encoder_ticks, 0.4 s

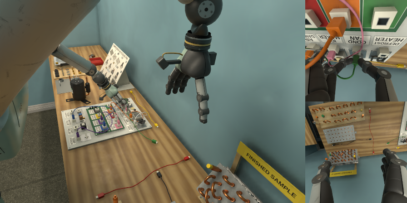R joints 141 20 -127 93 -72 46 65, 540 -146 522, 0 0 -100, 0 100 0, 126, tips 0 -75 145, 23 74 147, 0 74 147, -23 74 147. L joints 45 72 -90 64 -11 14 -2, 545 616 62, 58 -11 -81, 7 99 -8, 8, tips 0 12 142, 23 -77 145, 0 -13 145, -23 -77 145. Torso joints 926. Base. Camera 262 -539 807, 34 78 -53, 93 -38 5
3650,2274,599,3111,1231,2568,2789,126,0,-75,145,23,74,147,0,74,147,-23,74,147,2565,2869,1029,2772,1928,2212,2023,8,0,12,142,23,-77,145,0,-13,145,-23,-77,145,926,0,0,2048

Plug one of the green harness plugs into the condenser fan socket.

3651,2276,600,3114,1231,2568,2790,126,0,-75,145,23,74,147,0,74,147,-23,74,147,2585,2872,1035,2812,1876,2129,2056,0,0,-23,117,23,-77,145,0,39,98,-23,-77,146,926,0,0,2048
